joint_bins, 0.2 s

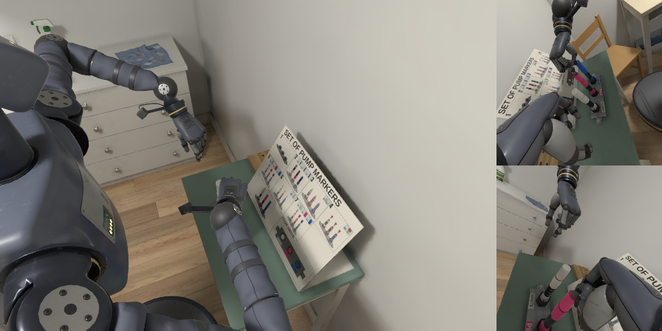R joints 53 24 -88 112 23 -40 44, 402 125 178, 9 34 -94, 48 81 33, 0, tips 21 44 80, 18 47 124, 6 43 74, -10 40 66, -22 38 59. L joints 59 91 -84 119 113 -43 -61, 361 328 203, 0 0 -100, -34 94 0, 29, tips 15 -16 124, 15 -77 125, 7 -43 74, -10 -40 66, -21 -39 60. Torso joints 823. Camera 243 -423 929, 26 63 -73, 91 -41 -3

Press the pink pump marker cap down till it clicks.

125 128 127 123 125 133 127 0 128 128 128 128 128 128 128 128 128 128 128 128 128 128 128 128 127 128 127 128 127 128 77 128 128 128 128 128 128 128 128 128 128 128 128 128 128 128 128
